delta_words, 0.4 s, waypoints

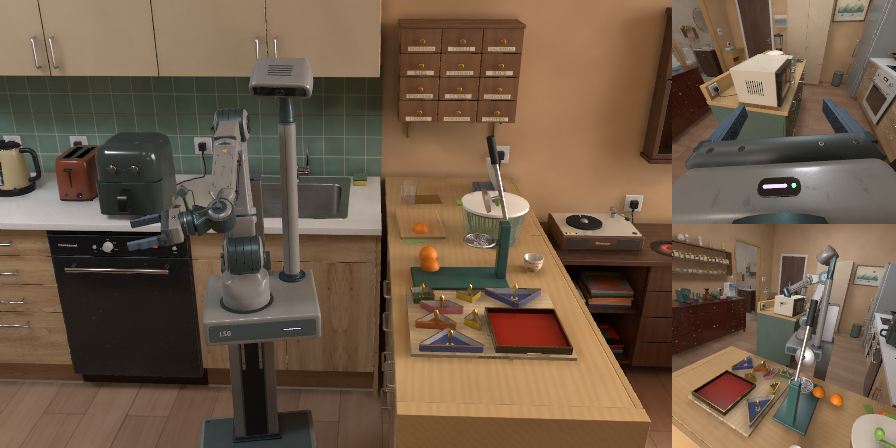R -515 706 1549, -97 14 -19, -20 -7 98, 110. Base. Camera 1108, 0 40 92, 100 1 0

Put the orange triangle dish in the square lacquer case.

R right 1 away 2 tipaway 0 B505500529
